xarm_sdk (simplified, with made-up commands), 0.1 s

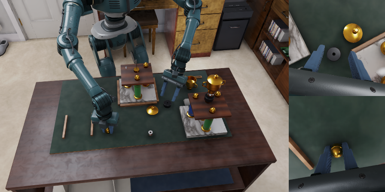R 600 -359 21, 0 -1 -100, 63 78 -1, 24. L 607 -32 79, 24 -47 -85, -89 -45 1, 53. Base. Camera 1184 -500 925, -57 33 -76, 51 86 -1
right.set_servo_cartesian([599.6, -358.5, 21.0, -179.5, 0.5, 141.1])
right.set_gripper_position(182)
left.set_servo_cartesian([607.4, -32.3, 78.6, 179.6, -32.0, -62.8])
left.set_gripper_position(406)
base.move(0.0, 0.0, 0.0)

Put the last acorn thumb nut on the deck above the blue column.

right.set_servo_cartesian([599.0, -359.2, 19.4, -179.2, 0.5, 141.1])
right.set_gripper_position(112)
left.set_servo_cartesian([608.1, -32.5, 78.7, 179.6, -31.9, -63.0])
base.move(0.0, -0.1, 0.0)
